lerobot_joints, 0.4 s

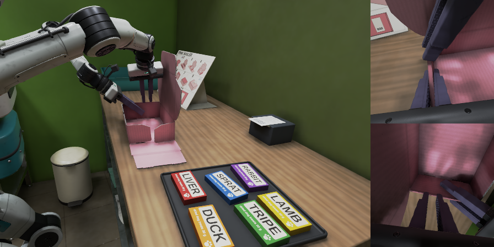R joints 115 4 -115 62 -50 57 152, 589 81 95, 20 40 -89, -96 25 -10, 18. L joints 115 34 -124 120 -139 54 97, 565 93 38, 75 -18 -64, -24 -97 0, 8. Torso joints 266. Base. Camera 224 -789 358, 51 78 -37, 85 -53 5
{"right_j1.pos": 114.9, "right_j2.pos": 3.8, "right_j3.pos": -115.2, "right_j4.pos": 62.3, "right_j5.pos": -50.3, "right_j6.pos": 56.9, "right_j7.pos": 151.7, "right_grip.pos": 14, "left_j1.pos": 115.4, "left_j2.pos": 33.7, "left_j3.pos": -124.2, "left_j4.pos": 120.4, "left_j5.pos": -139.0, "left_j6.pos": 54.3, "left_j7.pos": 96.7, "left_grip.pos": 6, "t1.pos": 265.8, "forward.pos": 0.0, "left.pos": 0.0, "turn_left.pos": 0.0}

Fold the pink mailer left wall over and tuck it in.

{"right_j1.pos": 112.4, "right_j2.pos": 5.2, "right_j3.pos": -117.5, "right_j4.pos": 66.3, "right_j5.pos": -52.5, "right_j6.pos": 51.7, "right_j7.pos": 152.9, "right_grip.pos": 14, "left_j1.pos": 112.9, "left_j2.pos": 33.9, "left_j3.pos": -124.4, "left_j4.pos": 120.0, "left_j5.pos": -141.7, "left_j6.pos": 54.2, "left_j7.pos": 97.8, "left_grip.pos": 1, "t1.pos": 265.3, "forward.pos": 0.1, "left.pos": -0.1, "turn_left.pos": 0.0}
